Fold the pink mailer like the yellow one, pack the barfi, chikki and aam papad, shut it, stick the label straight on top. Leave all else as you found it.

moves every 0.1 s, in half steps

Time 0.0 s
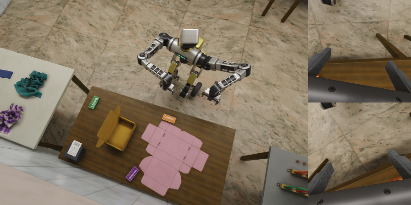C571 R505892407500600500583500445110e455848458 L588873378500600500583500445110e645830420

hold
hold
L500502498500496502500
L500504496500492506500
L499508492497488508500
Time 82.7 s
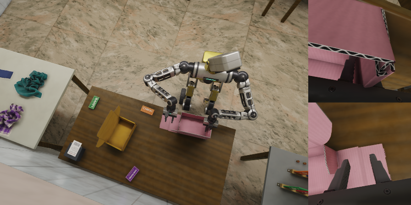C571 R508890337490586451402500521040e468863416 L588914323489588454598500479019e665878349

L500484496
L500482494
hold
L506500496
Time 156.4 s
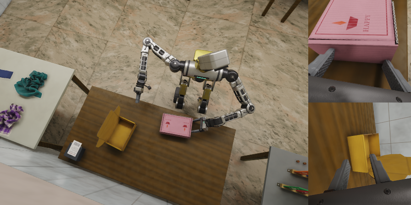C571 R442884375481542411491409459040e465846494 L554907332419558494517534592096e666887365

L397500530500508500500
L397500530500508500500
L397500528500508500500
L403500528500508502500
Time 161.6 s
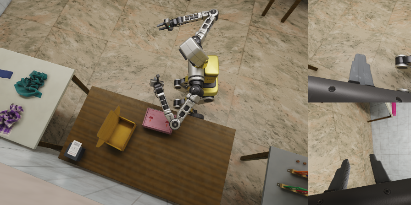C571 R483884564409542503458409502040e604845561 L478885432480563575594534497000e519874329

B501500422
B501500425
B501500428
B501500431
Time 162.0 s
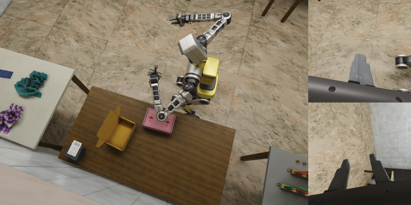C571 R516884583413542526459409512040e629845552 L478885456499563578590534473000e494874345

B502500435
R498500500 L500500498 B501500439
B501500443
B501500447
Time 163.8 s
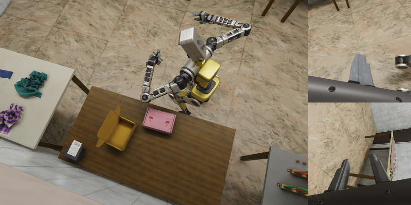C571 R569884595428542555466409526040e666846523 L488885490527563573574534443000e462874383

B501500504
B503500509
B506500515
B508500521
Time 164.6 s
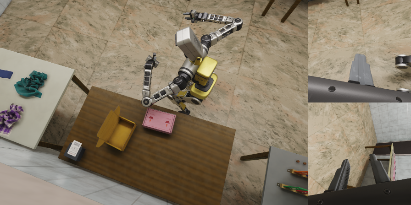C571 R543884597422542545463409521040e651846537 L477885482517563576581534453000e465874374

R498500500 L498500498 B517501548
B519501553
B521501557
B523501561
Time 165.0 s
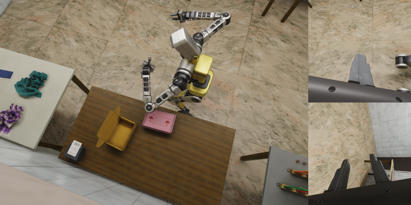C571 R511884595415542532460409515040e629847553 L465885470505563578588534467000e470874362

B524501565
B525502569
B526502573
B528502576
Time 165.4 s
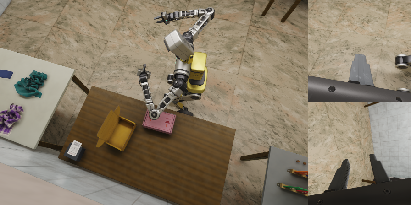C571 R472884584410542513458409507040e596847567 L452885453489563577593534486000e480874348

B529502578
R498500498 B530502581
L500500498 B530502583
B531502585
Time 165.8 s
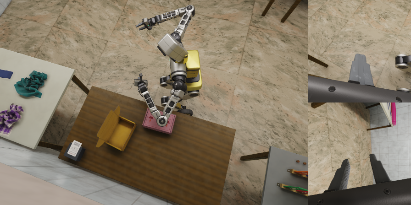C571 R429884562410542491458409496040e555847576 L442885430470563572594534509000e494874335

B531503585
B532503586
B532503587
B532502587
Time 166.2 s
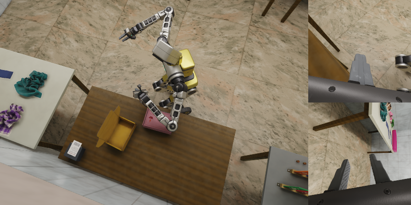C571 R392884527415543468460409485040e510847573 L438885403453563562588534533000e513873325

B531502587
B531503586
B531503585
B531502583
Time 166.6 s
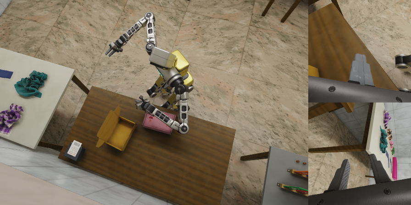C571 R368884490424543450464409477040e467847559 L441885380440563550579534552000e534873320

B530502582
R500500502 B529502579
B528502577
B527502574
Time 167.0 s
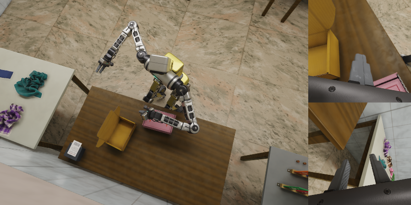C571 R350884442440543432472410468040e432847537 L450885354429563532562534570000e553873321

B526502570
B524502566
B523501563
L500500502 B521501559
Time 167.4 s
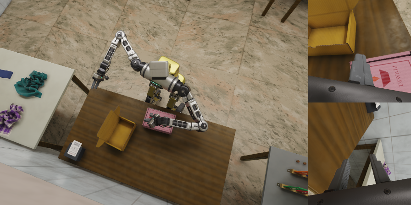C571 R346884408453543423478410464040e407847512 L459885339425563519549534580000e569874325

B520501554
B518501549
R500500502 B516500544
B514500539
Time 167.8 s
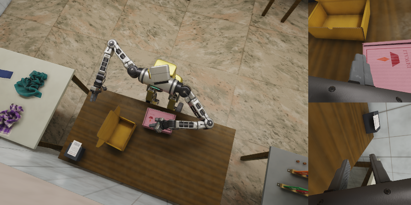C571 R348884376466543416484410461040e391847491 L471885326423563507535534587000e580874330

B512500534
B511501529
R500498502 L498500500 B509501523
B506500517
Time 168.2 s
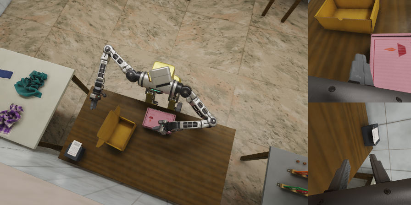C571 R350884360473543414487410459040e384847477 L477885321422563501528534590000e586874333

R500500504 B504500511
R500500502
L500500500
hold
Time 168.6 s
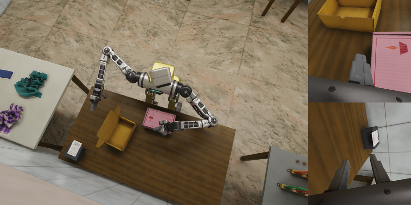C571 R351884358474543413488409459040e383846474 L478885320422563499527534590000e588874334

hold
hold
R483504465500502500500
R466510429
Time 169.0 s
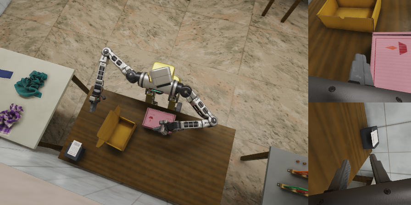C571 R349884353474542413487409460040e381848472 L478885320422563499527534590000e588874334

R457514410500504500500
R457512412
R457510414500504500500
R457512414500504500500
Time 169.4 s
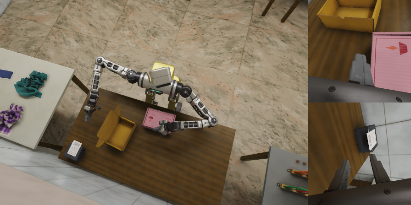C571 R340887334472542414486409460040e368853454 L478885320422563499527534590000e588874334

R459510414500504500500
R459512414500504500500
R457512414500504502500
R457512414500504502500
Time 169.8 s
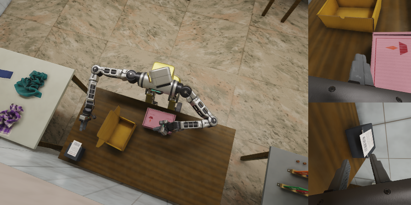C571 R331889316470542415486409460040e361855435 L478885320422563499527534590000e588874334

R457510414500504500500
R458510418500504500500
R474506450
R489502483
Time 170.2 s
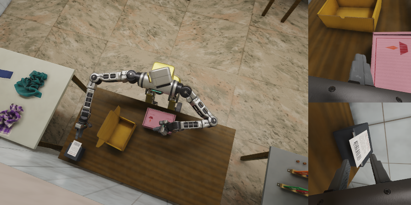C571 R324891302468542415485409460040e360856418 L478885320422563499527534590000e588874334

R496500502
hold
hold
hold
R490516471e501494464
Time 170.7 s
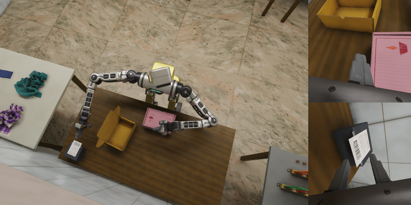C571 R324891302468542415485409460040e360856418 L478885320422563499527534590000e588874334

R482530446e506500430
R482526444
R487520467
R491508485
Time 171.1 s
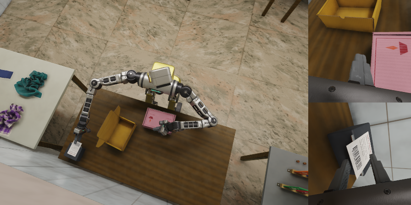C571 R321896292468542415485409460040e361856405 L478885320422563499527534590000e588874334

hold
hold
R500500500500500500460
R500500500
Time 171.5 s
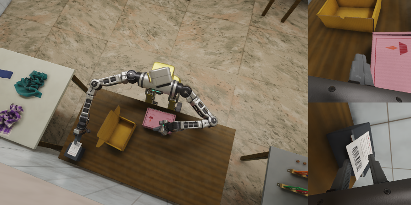C571 R320897292468542415485409460034e361857405 L478885320422563499527534590000e588874334

hold
hold
hold
hold
R500486498
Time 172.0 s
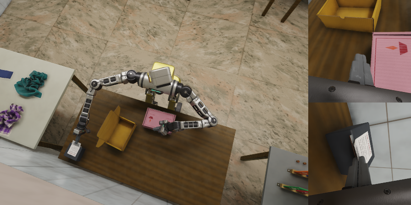C571 R320896292468542415485409461000e361857405 L478885320422563499527534590000e588874334

R498470494
R497454490
R497454488
R495450484
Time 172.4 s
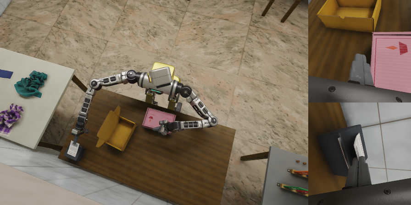C571 R320889290468542415485409460000e362854404 L478885320422563499527534590000e588874334

R493446483
R496436494
R502428506
R501452508
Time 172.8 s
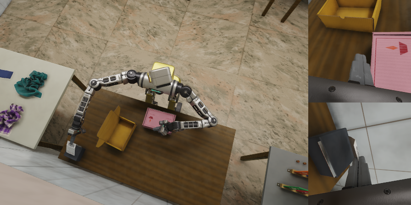C571 R319875289468542415485409460000e362850403 L478885320422563499527534590000e588874334

R502484502
hold
hold
B499500500
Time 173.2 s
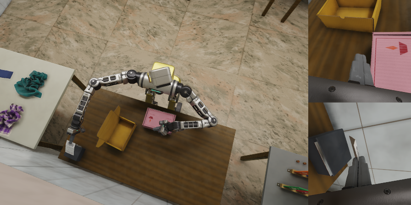C571 R319873289468542415485409460000e362850403 L478885320422563499527534590000e588874334

B493500500
R500500502 B482500501
B468500503
B456500504
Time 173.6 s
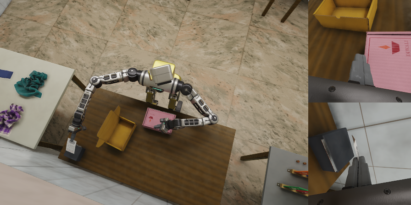C571 R322874295468542415485409460000e364850410 L480885326422563499527534590000e590874341

B447500505
B440500505
B437499505
B436499505
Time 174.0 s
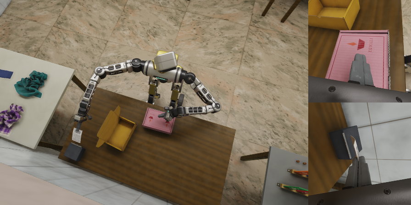C571 R330873313469542415486409460000e371850432 L487885347422563498525534591000e598874366

B439500505
B444500505
B452500504
B462500503
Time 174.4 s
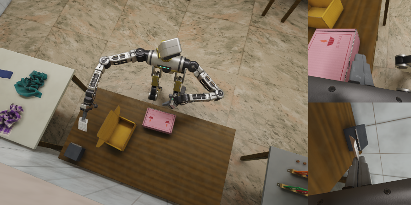C571 R339873338471542414487409460000e378850453 L496885374422563497524534591000e605874391

B475500502
B488500501
hold
hold
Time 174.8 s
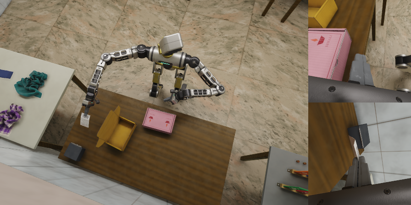C571 R341873344471542414487409460000e379850460 L499885381422563496524534591000e608874398

hold
hold
hold
R528478530500494500500 L508498475
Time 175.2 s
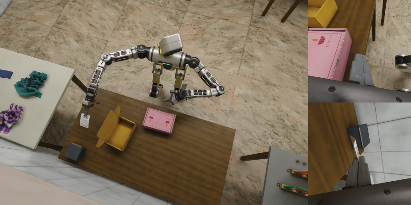C571 R341873343471542414487409460000e379850459 L498885380422563497524534591000e607874398

R557456561500486500500 L516496447
R570444576500484500500 L523494438
R570448574500482500500 L521496437
R570448572500482500500 L521496435
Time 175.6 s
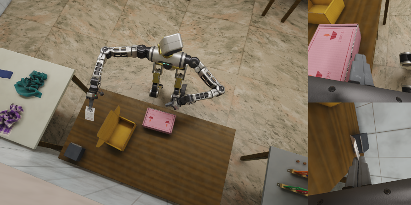C571 R354863358480542412491409459000e377849477 L502884368422563497524534591000e607873398

R570446574500482498500 L519496435
R572446574500482498500 L521496437
R572446574500482500500 L521496437
R572446574500482500500 L521496437
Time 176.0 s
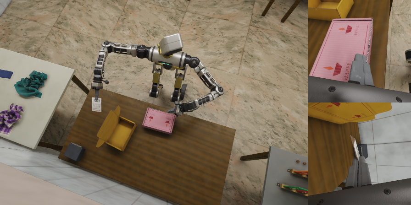C571 R367853371490542410495409458000e378852491 L506883356422563497524534591000e605874396

R572448572500482500500 L519496435
R580456559500484498500 L519496435
R591464539502484498500 L521496437
R605474520502484500500 L521496437
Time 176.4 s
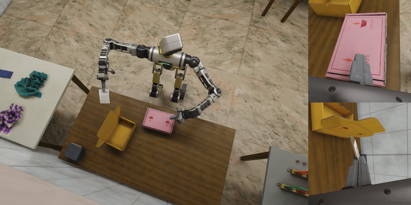C571 R386842386502542409501409458000e379853499 L511882341422563497524534591000e600873392

R612482507500486500500 L519496441
R613490495500490500500 L511498463
R611498489500492500500
R608510479500498500500
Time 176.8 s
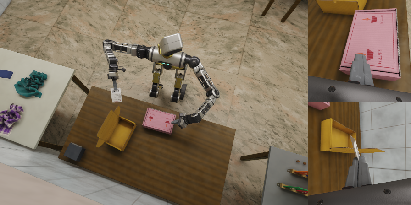C571 R407840386508542410504409458000e378851493 L514882333422563497524534591000e596872389

R603520470500506500500e494464429 L500500500
R599528464500508498500 L502500498500502500500
R597530462500510498500 L502500500
R594540459500512498500
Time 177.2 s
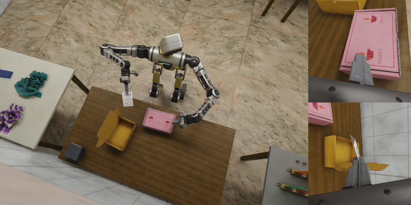C571 R431845378504543410502410457000e378842474 L514882333422563497525534591000e596872389

R590544455498512500500
R588546455500514500500e545468367
R586548455500514500500e559472368
R588546455500514500500e573482371
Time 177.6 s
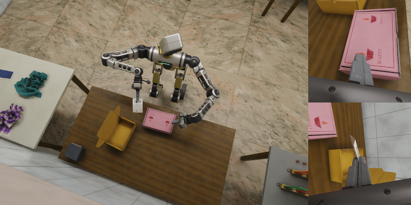C571 R450855369495542410498409458000e387835446 L514882333422563498525534591000e596872389

R588546455500512498500e586492380
R588546455500512500500
R588548455500512500500
R588548455500512500500
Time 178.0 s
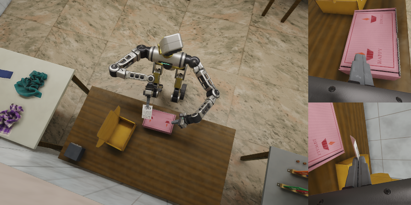C571 R469865359486543411494409458000e406835423 L514882333422563497525534591000e596872389

R588546455500514500500
R588546455500514500500
R583544461500512500500
R552528476
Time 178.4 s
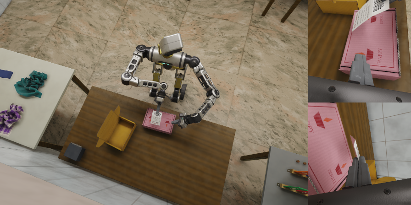C571 R487875349477543413489409459000e429841409 L514882333422563498525534591000e596872389

R519510491
hold
hold
hold
